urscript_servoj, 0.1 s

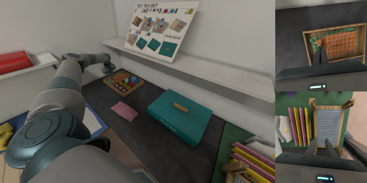R joints 100 79 -86 135 -78 97 -21, 393 -387 982, 0 3 -100, -98 21 0, 37. L joints 91 66 -115 48 -76 64 66, 603 783 806, 13 9 -99, 99 -8 12, 3. Torso joints 647. Base. Head 38 42. Camera 120 52 1379, 58 46 -67, 62 -79 0
servoj([1.7447, 1.3857, -1.4937, 2.3560, -1.3618, 1.6946, -0.3666]) # right
rq_move(182) # right
servoj([1.5956, 1.1463, -2.0093, 0.8405, -1.3231, 1.1195, 1.1567]) # left
rq_move(250) # left
set_torso([0.647])
set_base([0.000, 0.000, 0.0000])
set_head([0.6631, 0.7343])

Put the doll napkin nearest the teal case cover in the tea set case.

servoj([1.7452, 1.3867, -1.4933, 2.3574, -1.3610, 1.6948, -0.3661]) # right
servoj([1.5860, 1.1302, -2.0127, 0.8144, -1.3184, 1.1386, 1.1475]) # left
rq_move(245) # left
set_base([0.000, 0.000, -0.0001])
set_head([0.6618, 0.7345])
